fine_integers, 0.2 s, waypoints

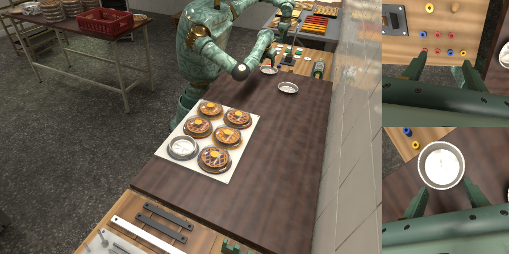R 452 43 87, 14 40 -91, 95 -32 0, 68. L 474 333 139, 9 -1 -100, -17 -99 0, 68. Base. Camera 678 -1430 790, -35 67 -66, 89 46 0
45194,4289,8711,-23078,-16635,-5139,6774,47413,33338,13886,31229,-2703,1385,6781,0,0,0

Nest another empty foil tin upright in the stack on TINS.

45870,8324,7251,-22499,-17129,-5149,6774,47408,33333,13884,31213,-2700,1386,6781,4,6,0
